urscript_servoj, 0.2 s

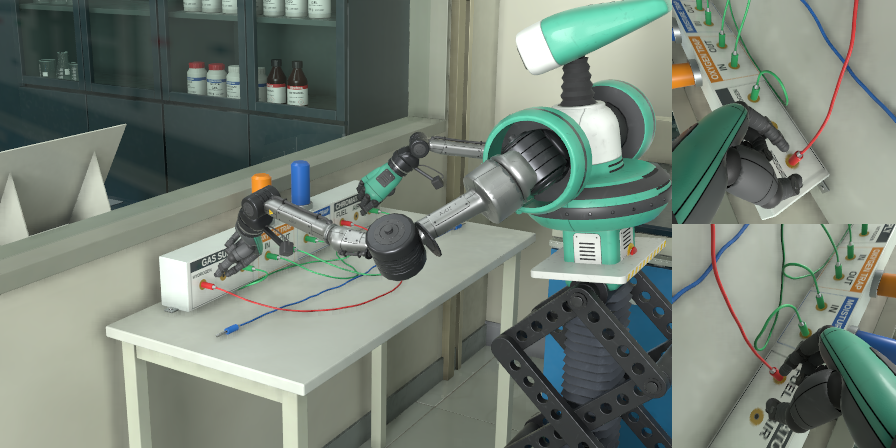R joints 59 41 -52 84 54 -55 -64, 663 -224 877, 60 -38 -70, 22 93 -31, 17, tips 15 24 124, 15 69 126, 6 43 73, -10 40 65, -21 39 59. L joints 52 45 -34 72 67 -58 -93, 669 358 874, 61 35 -71, -18 94 31, 17, tips 15 -25 124, 15 -69 125, 6 -44 74, -10 -40 65, -22 -39 60. Torso joints 246. Base. Camera -616 1866 1574, 53 -80 -29, -83 -55 0
servoj([1.0266, 0.7189, -0.9077, 1.4643, 0.9411, -0.9652, -1.1151]) # right
rq_move(210) # right
set_thumb([0.015, 0.024, 0.124]) # right
set_index([0.015, 0.069, 0.126]) # right
set_middle([0.006, 0.043, 0.073]) # right
set_ring([-0.010, 0.040, 0.065]) # right
set_little([-0.021, 0.039, 0.059]) # right
servoj([0.9009, 0.7822, -0.5880, 1.2608, 1.1702, -1.0200, -1.6198]) # left
rq_move(211) # left
set_thumb([0.015, -0.025, 0.124]) # left
set_index([0.015, -0.069, 0.125]) # left
set_middle([0.006, -0.044, 0.074]) # left
set_ring([-0.010, -0.040, 0.065]) # left
set_little([-0.022, -0.039, 0.060]) # left
set_torso([0.246])
set_base([0.000, 0.000, 0.0000])

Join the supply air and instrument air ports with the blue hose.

servoj([0.9319, 0.8257, -0.8587, 1.6260, 0.7383, -0.9750, -0.7637]) # right
rq_move(213) # right
set_index([0.015, 0.068, 0.125]) # right
set_middle([0.006, 0.043, 0.074]) # right
set_ring([-0.010, 0.041, 0.066]) # right
servoj([0.8000, 0.8533, -0.5574, 1.4348, 1.0053, -0.9479, -1.2592]) # left
rq_move(212) # left
set_ring([-0.010, -0.040, 0.066]) # left
